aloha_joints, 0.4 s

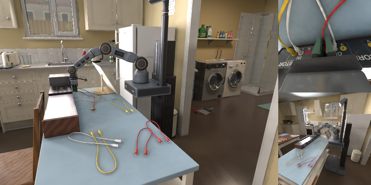R joints 20 61 66 -1 53 -20, 605 -197 48, -1 0 -100, -1 100 0, 10. Torso joints 527. Base. Camera 659 1391 472, -37 -88 -28, -92 38 1
[0.344, 1.066, 1.154, -0.010, 0.932, -0.350, 0.11, 0.527, 0.000, 0.000, 0.000]

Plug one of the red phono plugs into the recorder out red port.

[0.344, 1.066, 1.155, -0.011, 0.932, -0.349, 0.27, 0.528, 0.000, 0.000, 0.000]
